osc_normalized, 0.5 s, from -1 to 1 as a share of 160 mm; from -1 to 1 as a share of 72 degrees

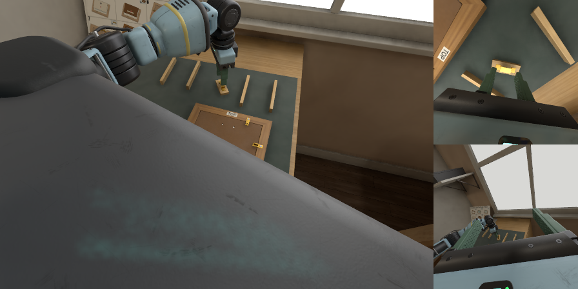R 438 -133 519, 71 69 -11, 69 -72 -7, 110. L 584 323 65, 0 -1 -100, 68 74 0, 40. Base. Head 32 59. Camera 98 36 556, 43 27 -86, 53 -85 0

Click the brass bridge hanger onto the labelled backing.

[0.000, 0.000, 0.000, 0.000, 0.000, 0.000, -1.00, 0.000, 0.001, -0.028, 0.000, 0.000, 0.000, 0.27, 0.000, 0.000, 0.000, 0.000, 0.000]
